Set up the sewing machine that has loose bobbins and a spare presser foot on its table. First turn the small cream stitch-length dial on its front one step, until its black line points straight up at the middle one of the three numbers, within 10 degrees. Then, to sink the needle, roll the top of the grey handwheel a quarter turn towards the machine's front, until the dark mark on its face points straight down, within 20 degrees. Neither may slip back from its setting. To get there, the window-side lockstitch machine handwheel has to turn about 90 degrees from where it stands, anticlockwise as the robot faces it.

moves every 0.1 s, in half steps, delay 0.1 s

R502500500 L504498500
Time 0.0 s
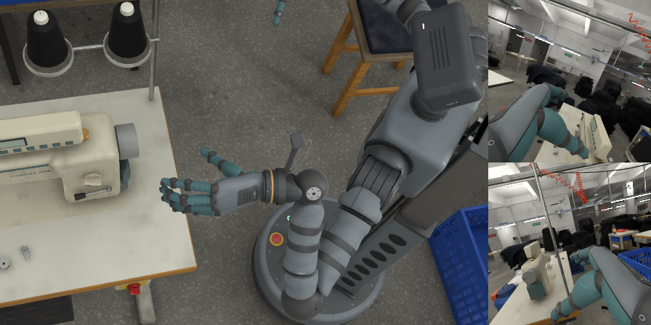C564 R558824500453546425414458528096t515488623i521606624m504606625r487607622l472604602e662840520 L520779375419535548559535573096t515512623i521394624m504394625r487393622l472396602e581824328

hold
Li501500500r500511501l500502501
R504498500 Li502500500m501500500r500542494l502524507
Lm502500500r502564467l506554496
Li502500500r503552448l507562468
L502500500r502524454l504539454
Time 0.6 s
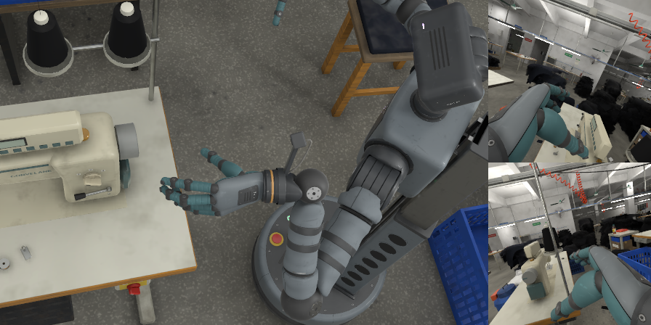C564 R558824500453546425414458528096t515488623i521606624m504606625r487607622l472604602e662840520 L520779375419535548559535573096t515512623i523395624m505394625r488435615l474421609e581824328

Lr501504475l502512462
hold
Li500502501r500500496
L498510500504502498500t500494501i500509501m500506500l500500498
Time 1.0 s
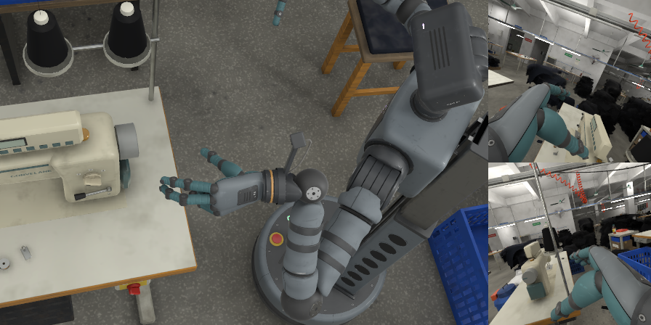C564 R558824500453546425414458528096t515488623i521606624m504606625r487607622l472604602e662840520 L520779375419535548559535573096t515512623i524395624m506394625r490460568l479461562e581824328

L488530502508504492500t500489501i500514501m500512500
L474554504514506486500t500488501i500512500m500512500
L462576503522508480500t500487500i500510499m500512500
L456586503526510478500t500487500i500511500m500512500
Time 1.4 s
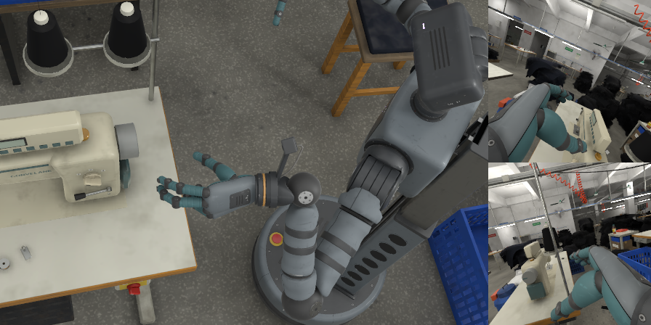C564 R558824500453546425414458528096t515488623i521606624m504606625r487607622l472604602e662840520 L516786375423536552562527573081t515502624i524408626m506404625r490460566l478461560e583829330

L456588505526510478500t500487500i500512500m500512500e524544512
L456588505524508476500t500487500i500513500m500512500e520534510
L456586503524508476500t500489500i500512500m500512500e514528512
L456584501524508476500t500490500i500505500m500512500e510522512
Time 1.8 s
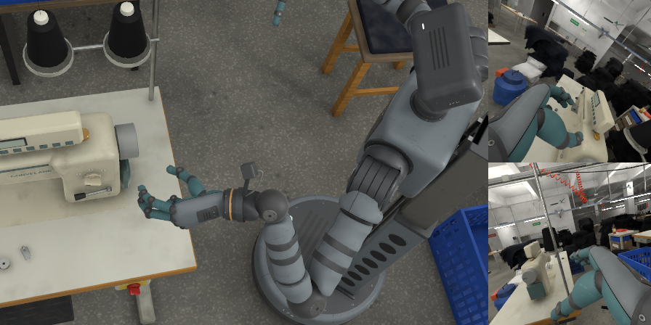C564 R558824500453546425414458528096t515488623i521606624m504606625r487607622l472604602e662840520 L506806377433537565570501571052t515487624i524422625m506418625r490460566l478461560e588839333

L456582501524508476500t500493500i500505500m500505500e504518510
L456578503526508476500t500498500i500502500m500504500e496512510
L458576503526508476500t500501500i500501500m500501500
L460570503524508476500t500494499i499504500m500506499r500500499l501500499
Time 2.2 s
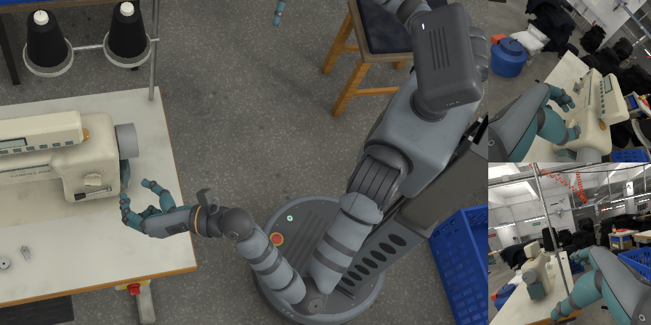C564 R558824500453546425414458528096t515488623i521606624m504606625r487607622l472604602e662840520 L496824378445535576572474564034t515478624i524429625m506428625r490460566l478461560e589844335

L462568503524508476500t500498500i500501500m501501500r500500501l501500500
L466564504524506476500t500494499i500504499m500503499r500500499l501500499
L468560506524506476500t500501500i500498500m500498500r500500501l500501500
L470558506524508476500i500498500l500501500
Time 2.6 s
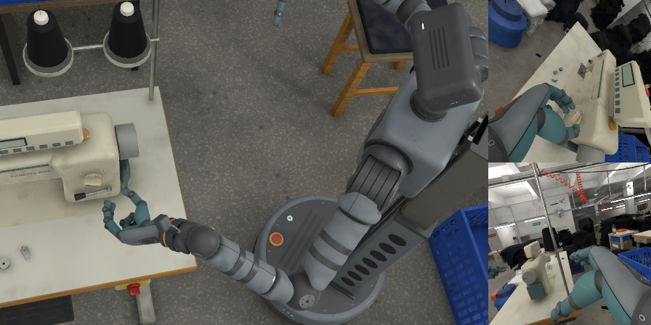C564 R558824500453546425414458528096t515488623i521606624m504606625r487607622l472604602e662840520 L487839379456528585569450552028t515475624i524432625m506432625r490460566l479461560e585844338

L472554506524508476500l500500501
L474552506522506474500l500499500
L476550506522506474500
L480544506522506476500
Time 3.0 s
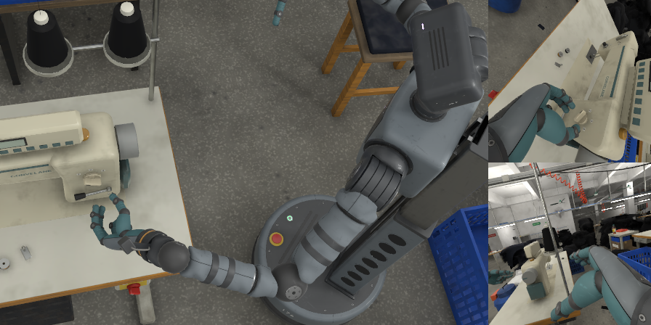C564 R558824500453546425414458528096t515488623i521606624m504606625r487607622l472604602e662840520 L481852381465519592560429537031t515476624i524430625m506430625r490460566l479461560e578844343

L484538508520506478500
L488528506516504482500
L492520504512502486500
L498512502506502492500
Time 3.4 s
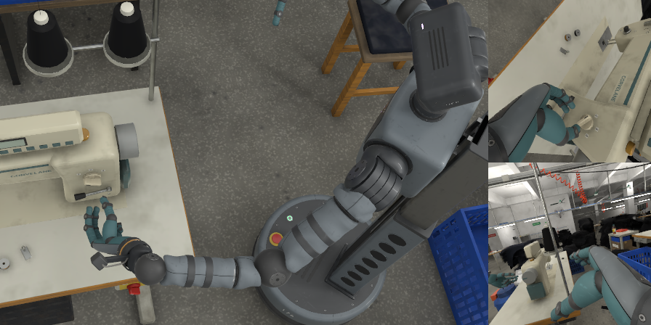C564 R558824500453546425414458528096t515488623i521606624m504606625r487607622l472604602e662840520 L476860382472509596549416522031t515476624i524430625m506430625r490460566l478461560e570842349

L502504502
L504498502500500500500
hold
hold
hold
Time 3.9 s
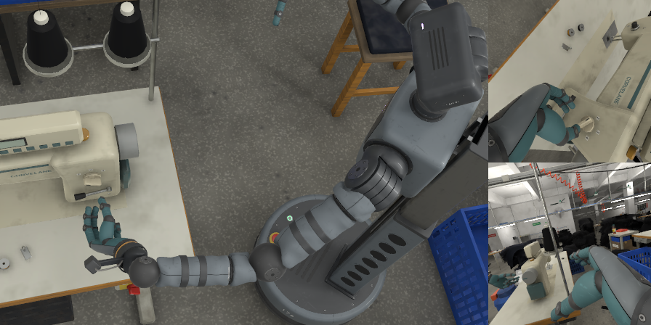C564 R558824500453546425414458528096t515488623i521606624m504606625r487607622l472604602e662840520 L476861383473507596546413519031t515476624i524430625m506430625r490460566l478461560e568841351

hold
L506496500
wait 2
L502498504
L498500520
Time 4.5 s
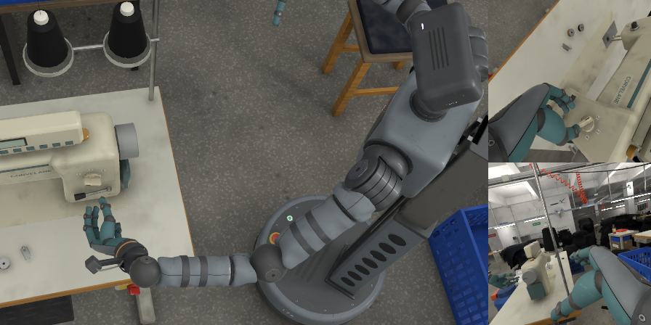C564 R558824500453546425414458528096t515488623i521606624m504606625r487607622l472604602e662840520 L476861383473507596546413519031t515476624i524430625m506430625r490460566l478461560e568841351

L493500538t500498500i500502500m500502500
L491498546t500496500i500504500m500504500
L491498544500498502500i500504500
L493498536t500497500i500504500m500504500
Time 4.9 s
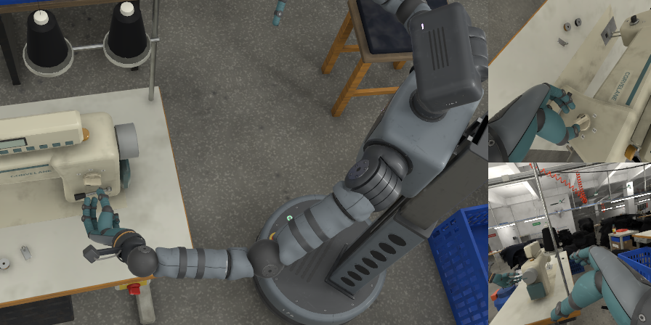C564 R558824500453546425414458528096t515488623i521606624m504606625r487607622l472604602e662840520 L474861389473507596546413519028t515474624i524432625m506432625r490460566l478461560e567841354

L498498528t500497500i500504500m500504500
L500498518i500504500m500504500
L502500510t500497500i500505500m500504500
L502498504t500497500i500505500m500504500
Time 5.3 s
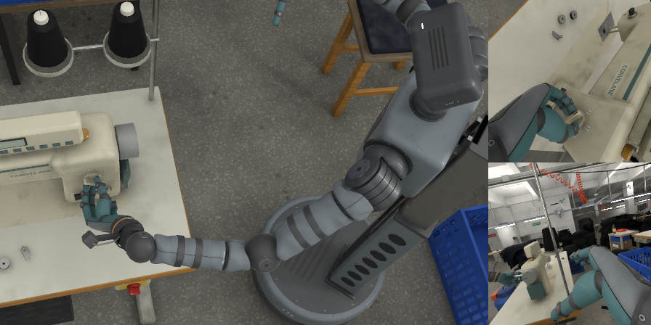C564 R558824500453546425414458528096t515488623i521606624m504606625r487607622l472604602e662840520 L473861396472507596546414520019t515471624i524437625m506437625r490460566l478461560e566842357

Lt500497500i500505500m500504500
Lt500497500i500505500m500504500
Lt500497500i500499500m501500500
Lt500497501i500499500m500499500
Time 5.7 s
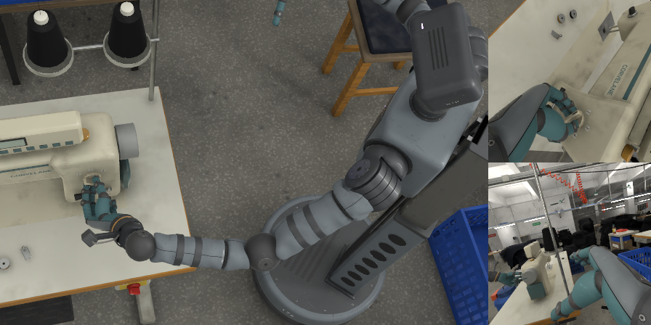C564 R558824500453546425414458528096t515488623i521606624m504606625r487607622l472604602e662840520 L472862396472507596546414520011t515467624i524441626m506441625r490460566l478461560e566842357

L504496502500500502500t500497501
L504498500498500508500t500496500
L504500502496500516500t500494500
L504498502494500526500t499494500
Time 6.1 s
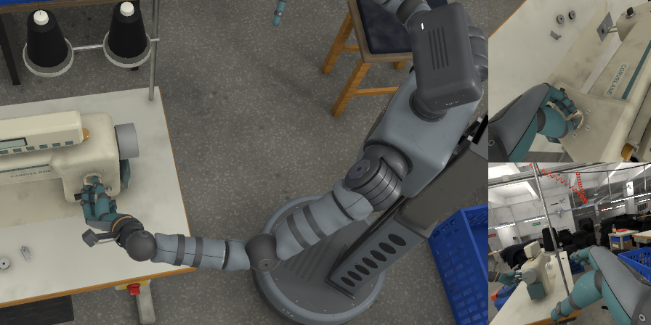C564 R558824500453546425414458528096t515488623i521606624m504606625r487607622l472604602e662840520 L472861396472507596548415520009t516464625i524440626m506440625r490460566l478461560e566843357

L504498500492500532500t499499500i500502500
L504500502492500534500t500492497i499507498m500504499r500500499l500500499
L504500502491500536500t501485493i498512496m500508497r500500497l501500497
L504500502491500536500t502479491i498514495m500510496
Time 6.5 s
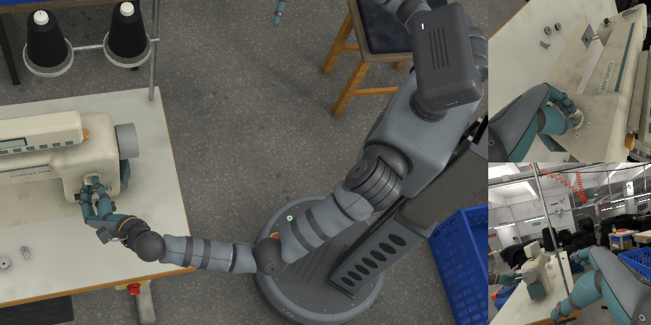C564 R558824500453546425414458528096t515488623i521606624m504606625r487607622l472604602e662840520 L473862396471506595566429524007t516462625i524439626m506440625r490460566l478461560e571848356

L504500500491500536500r500500497
L504500500491500536500t502479491m499509496r500500497l501500498
L504498500492500536500l501500498
L504498500492500536500r500500497l500500498
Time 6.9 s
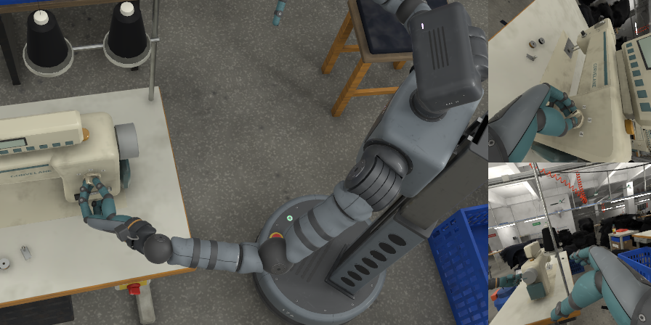C564 R558824500453546425414458528096t515488623i521606624m504606625r487607622l472604602e662840520 L473862396470504595582451528004t516461624i525441626m507442625r490460563l479461556e575853358

L504500500490500536500r500500497l500500498
L504500500490500536500
L504500500492500536500r500499497l500499498
L504500500492500536500
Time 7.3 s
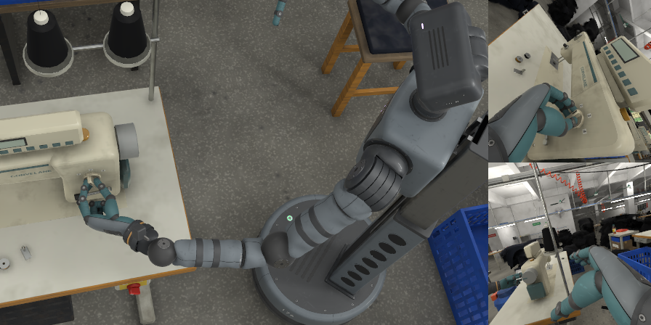C564 R558824500453546425414458528096t515488623i521606624m504606625r487607622l472604602e662840520 L473862396469502595592477531004t516460624i525441626m506442625r490460559l479460554e577857364

L504500500492500536500
L504500500492500530500r500499499l500499498
L502500500494500522500
L502500500496500512500
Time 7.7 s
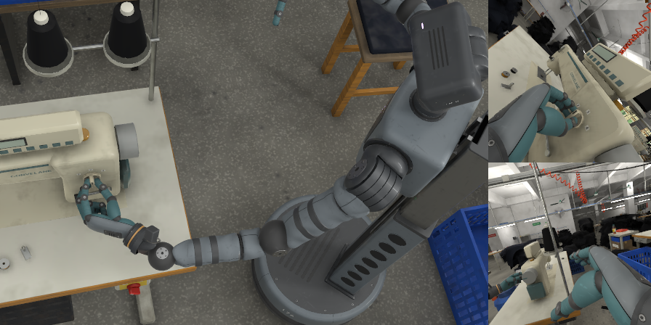C564 R558824500453546425414458528096t515488623i521606624m504606625r487607622l472604602e662840520 L473862396469500595595502531004t516460624i525441626m506442625r490459557l478459552e576858370

Lr499499499
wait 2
Lt501489496i498506498m500504498
L504500498t500501500i500501500m500501500r501500500
Li500499500m500499500
Lt500501500i500498500m500498500
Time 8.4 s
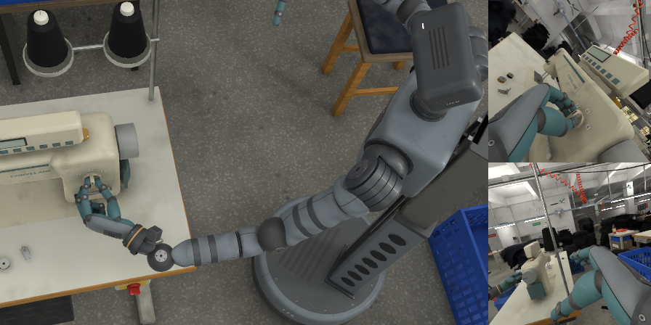C564 R558824500453546425414458528096t515488623i521606624m504606625r487607622l472604602e662840520 L473862396468500595595507531006t516462624i525440626m506441625r490458556l478459551e575858371

Lt500501500i500498500m500498500
Lt500502500i500497500m500497500
L502496500t499510500i500493500m500492500r499500503l501502502
Lt499513500i499491499m500490500r499501504l500502505
Li499494499m500493500r500503505l500501504
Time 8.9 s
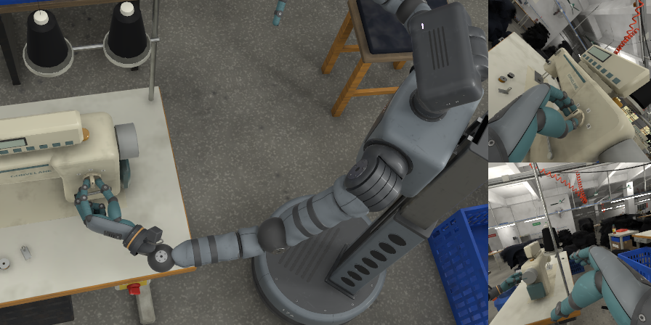C564 R558824500453546425414458528096t515488623i521606624m504606625r487607622l472604602e662840520 L473862396469500595595507531014t516465625i525436626m506437625r491458557l478459551e575858371

Lr500501506l500501503
hold
Lr500499503l500500502
L504498496r500500502l501500502
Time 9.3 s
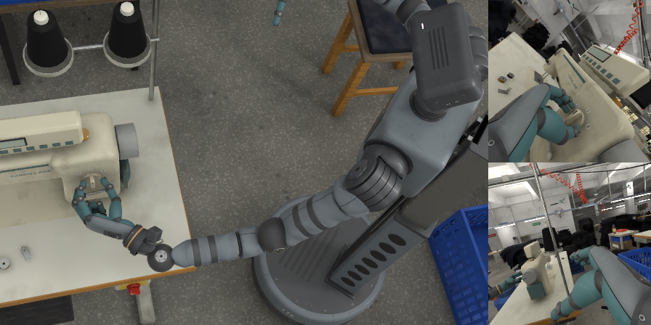C564 R558824500453546425414458528096t515488623i521606624m504606625r487607622l472604602e662840520 L473862396469500595595507531031t515476624i524430625m506430625r490460564l478461556e575858371

L504498492
L508498482r500500501l500500502
L510498470l500500502
L514498466496496504500t500506500i500494500m500494500
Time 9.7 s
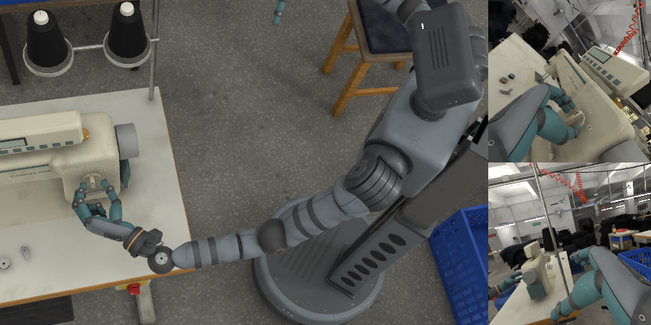C564 R558824500453546425414458528096t515488623i521606624m504606625r487607622l472604602e662840520 L473862394468500595595507531031t515476624i524430625m506430625r490460566l479461558e575858370

L518498474488488506500t500511500i500489500m500489500
L524496486480482508500t500516500i500484500m500484500
L530494488476480510500t500518500i500483500m500483500
L532494490476478512500t500519500i500482500m500482500
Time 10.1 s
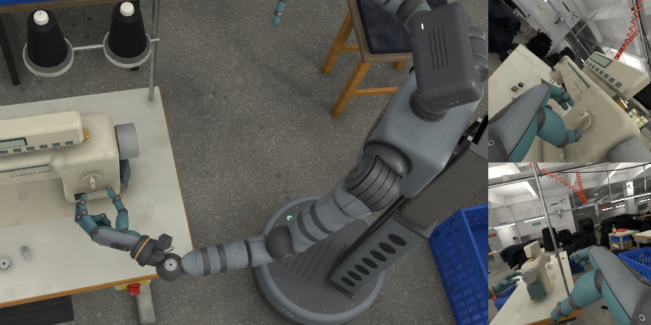C564 R558824500453546425414458528096t515488623i521606624m504606625r487607622l472604602e662840520 L476862389461507592592514538051t515486625i524420625m506420625r490460566l479461559e582861368

L532492492476478514500t501517500i500484501m500482500
L532492494476478514500t501514499i500487500m500486500e550518503
L534492498476478514500
L536494503476478516500t500503499
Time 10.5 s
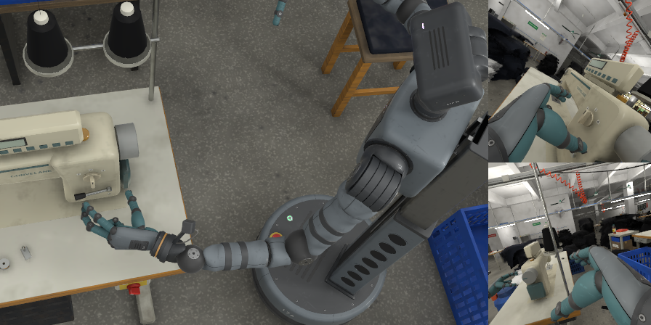C564 R558824500453546425414458528096t515488623i521606624m504606625r487607622l472604602e662840520 L482861386445519581582530548095t515508624i524398625m506398626r490460566l479461559e594866368

L536494507476478516500e546516517
L534492508476478516500e546512515
L536492511478478516500e544510521
L536492515478478516500e542508523
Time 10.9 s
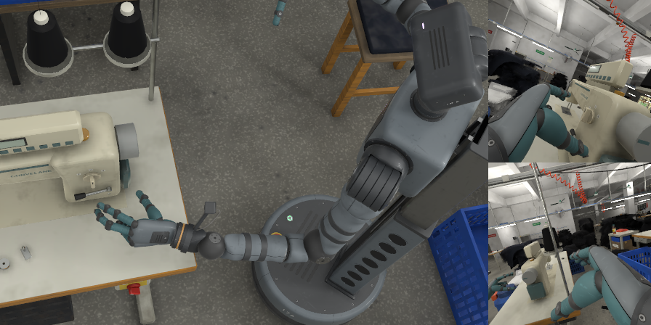C564 R558824500453546425414458528096t515488623i521606624m504606625r487607622l472604602e662840520 L489860387429526566569549554096t515511623i524397625m506395626r490460566l479461559e605870371

L536490519478476516500e538504505
L534490522478476516500e532500486
L534492524478478516500e526498486
L534492526478478516500e520500500
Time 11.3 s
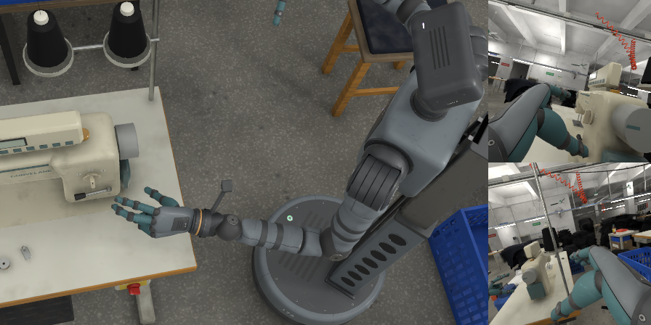C564 R558824500453546425414458528096t515488623i521606624m504606625r487607622l472604602e662840520 L496859390416527547552566555096t515511623i524397625m506395626r490460566l479461559e614871372

L532492530478478516500
L530494534478478516500
L527494538478478516500e504502516
L525494542476478516500e494502514
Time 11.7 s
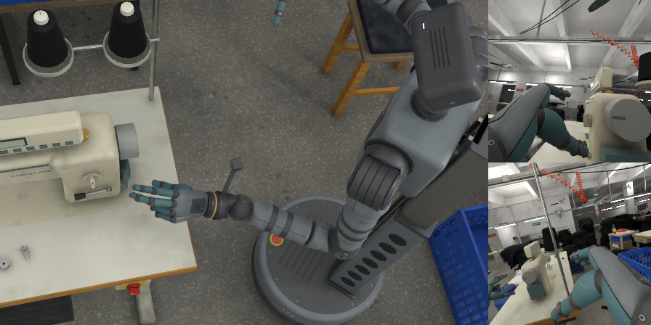C564 R558824500453546425414458528096t515488623i521606624m504606625r487607622l472604602e662840520 L503857396407523527534580550096t515511623i524397625m506395626r490460566l479461559e619871375

L521494544476478514500e486502516
L517496548476478514500e480502522
L513496552476478514500e472502526
L509498556474478512500e464502525
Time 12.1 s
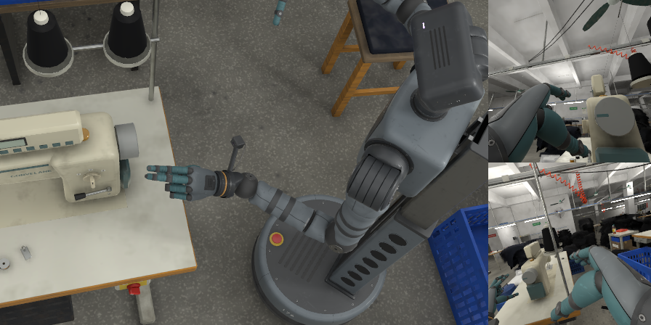C564 R558824500453546425414458528096t515488623i521606624m504606625r487607622l472604602e662840520 L507856405401516507517591538096t515511623i524397625m506395626r490460566l479461559e617871378

L501498558472480510500e454500525
L495500556472482508500e448496525
L489500552474486508500e448492527
L487502544478490506500e454492525
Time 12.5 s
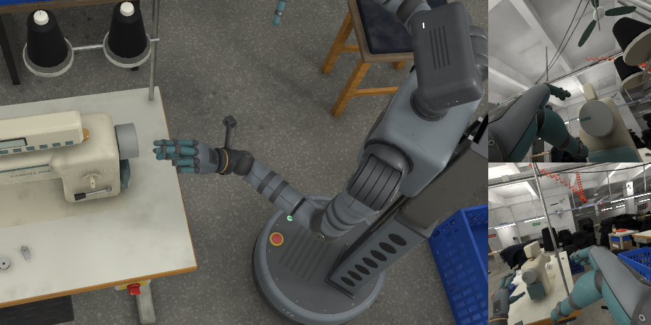C564 R558824500453546425414458528096t515488623i521606624m504606625r487607622l472604602e662840520 L508855418401507489505598520096t515511623i524397625m506395626r490460566l479461559e608871384

L488502532484492502500e464494519
L492500520490496500500e476496514
L496500506496498500500
hold
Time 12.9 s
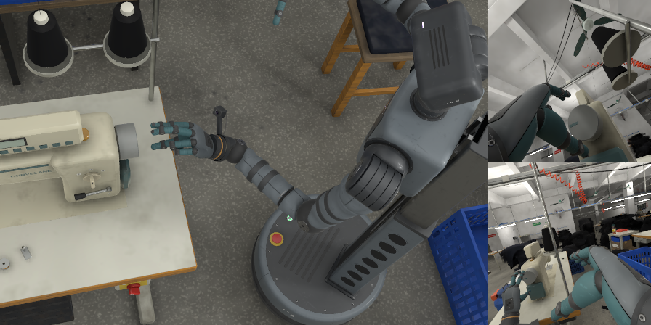C564 R558824500453546425414458528096t515488623i521606624m504606625r487607622l472604602e662840520 L505855425402503482501600507096t515511623i524397625m506395626r490460566l479461559e600870388

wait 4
L500500496
hold
hold
hold
L480500494e474494498
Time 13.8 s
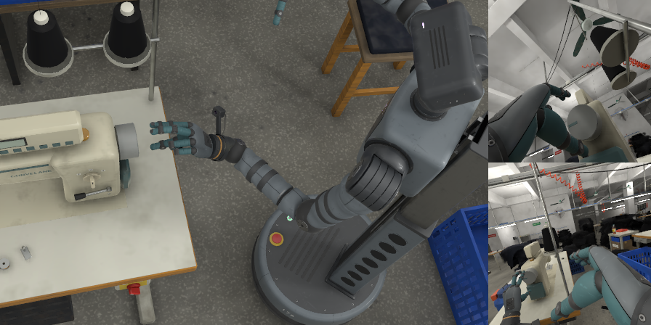C564 R558824500453546425414458528096t515488623i521606624m504606625r487607622l472604602e662840520 L505856425402503482501600506096t515511623i524397625m506395626r490460566l479461559e600870388

L460500489t500493501i500501500m500502500e454488495
L454498487t500491501i500503500m500504500e454486499
L458498487i500503500m500504500
L466498490t500495500i500499499m500504500
